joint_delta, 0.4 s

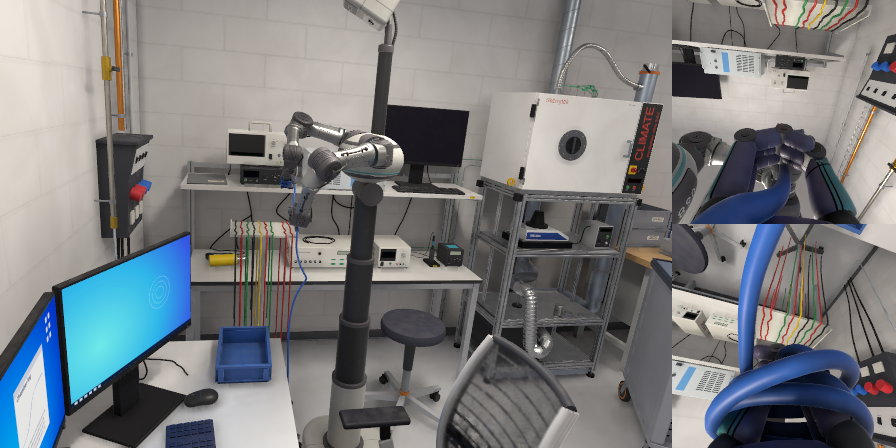R joints 107 3 63 94 103 94 -117, 305 -66 1412, 1 -51 -86, 94 30 -17, 0, tips 0 23 80, 8 -17 87, -8 -17 88. L joints 88 31 29 94 58 -61 100, 290 38 1358, 1 -100 -5, 100 1 0, 0, tips 0 -17 72, 8 12 69, -8 12 69. Torso joints 811. Camera 500 1701 1756, -21 -94 -26, -98 20 8

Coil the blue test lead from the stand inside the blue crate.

R503510502509498495494500t500503496i500490490m500489487 L495504497492493487502500t500498498i500503494m500502494
